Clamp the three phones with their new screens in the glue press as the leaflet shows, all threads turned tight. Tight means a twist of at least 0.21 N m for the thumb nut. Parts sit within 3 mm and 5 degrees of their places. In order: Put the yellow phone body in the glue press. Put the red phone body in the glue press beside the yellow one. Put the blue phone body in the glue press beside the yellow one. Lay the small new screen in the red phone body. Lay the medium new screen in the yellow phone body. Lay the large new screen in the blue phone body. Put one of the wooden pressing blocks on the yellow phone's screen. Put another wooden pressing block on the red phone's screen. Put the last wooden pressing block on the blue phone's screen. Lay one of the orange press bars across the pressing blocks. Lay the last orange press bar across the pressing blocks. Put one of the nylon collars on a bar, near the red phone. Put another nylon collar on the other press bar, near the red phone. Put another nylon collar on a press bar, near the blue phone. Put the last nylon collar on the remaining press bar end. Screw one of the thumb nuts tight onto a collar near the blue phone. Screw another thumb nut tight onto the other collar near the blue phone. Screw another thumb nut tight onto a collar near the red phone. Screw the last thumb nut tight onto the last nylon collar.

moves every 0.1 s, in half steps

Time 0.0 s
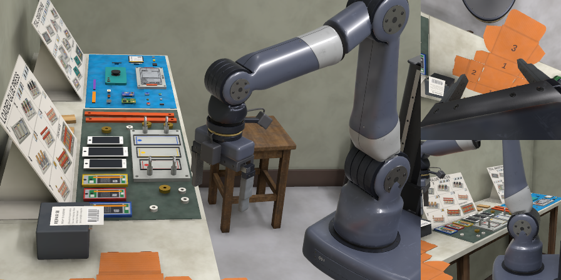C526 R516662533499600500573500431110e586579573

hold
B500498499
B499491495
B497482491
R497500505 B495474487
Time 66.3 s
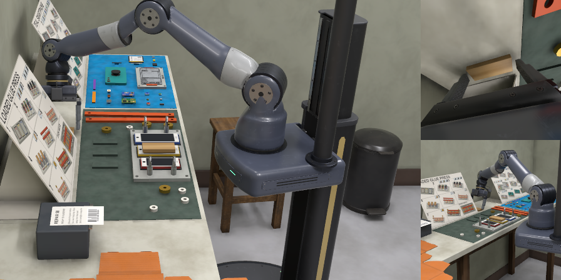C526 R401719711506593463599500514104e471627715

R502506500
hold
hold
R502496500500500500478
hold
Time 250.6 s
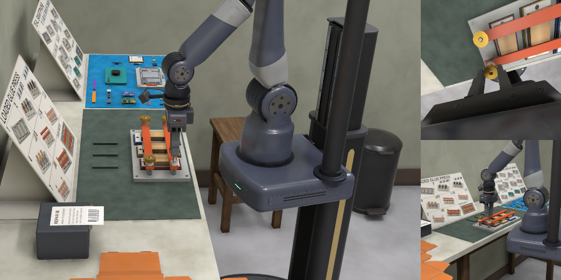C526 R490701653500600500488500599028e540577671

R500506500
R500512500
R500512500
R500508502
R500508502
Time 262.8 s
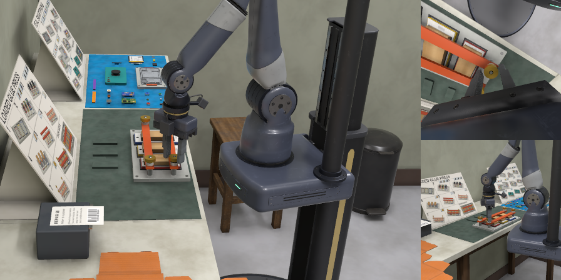C526 R490707653500600500587500451036e535579669

R500500500500386500500
R498500502500384500500
R500500502500384500500
R500500500498384500500
R502500500498386500500
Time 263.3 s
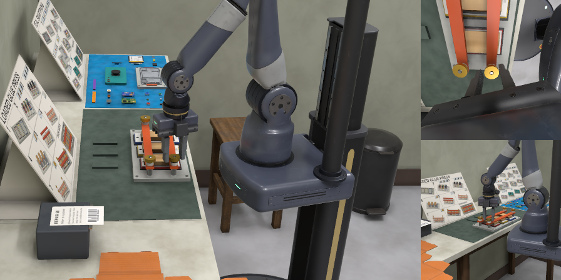C526 R490707653500600500584500555036e534579669

R500498502500386500500
R500498502500400500500
R500500500500420500480
R500500500500454500500
R500500500500484500500
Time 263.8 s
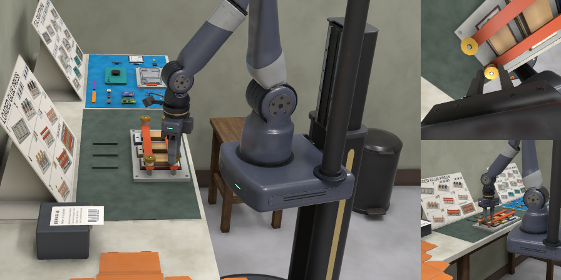C526 R490707653500600501518499598029e534579669

hold
hold
hold
R498500500500550500500
R498500500500598500500
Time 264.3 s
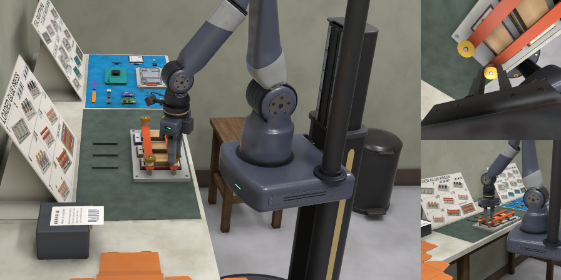C526 R490707653500600500541500591027e534579669

R498500500500618500500
R498500500500616502500
R498500500502620502500
R498500498502618500500
R498500498502616500500
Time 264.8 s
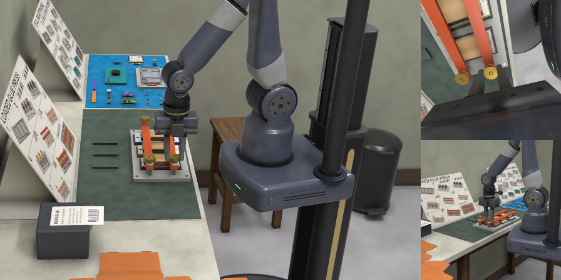C526 R490707653500600500600500506027e534579669

R498500498500618500500
R498500498500618502500
R498500498502618502500
R498500500502618500500
R498500500502618502500
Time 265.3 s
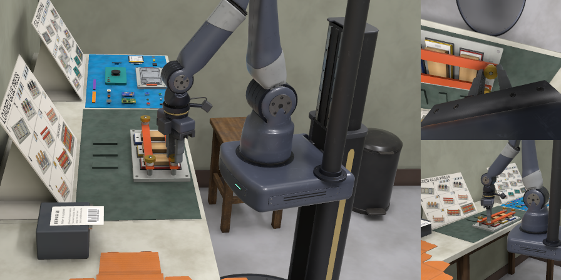C526 R490707653501600500551500414027e534579669

R498500500502620502500
R496500500502618502500
R496500500502620502500
R496500500502616502500
R498500500502616500500
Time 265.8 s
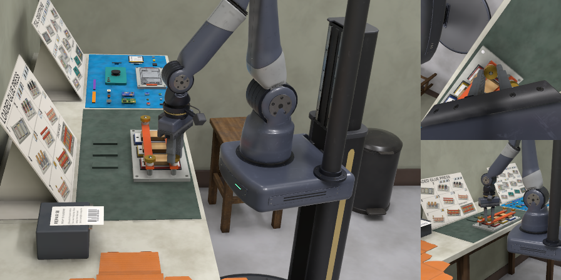C526 R490707653500600499447500415027e534579669

R498500500502618500500
R498500500502620500500
R498500500502618500500
R498500500502616500500
R498500500502620500500
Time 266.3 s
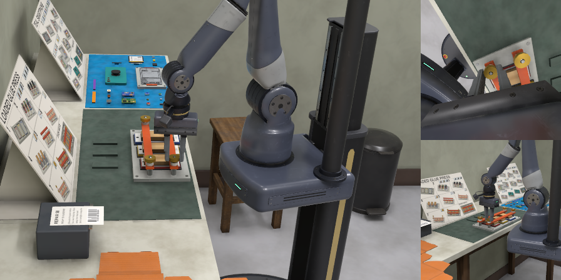C526 R490707653500600499400500498027e534579669

R498500500502620500500
R498500500502614500500
R498500500502604500500
R498500500502584500510
R498500500502550500509
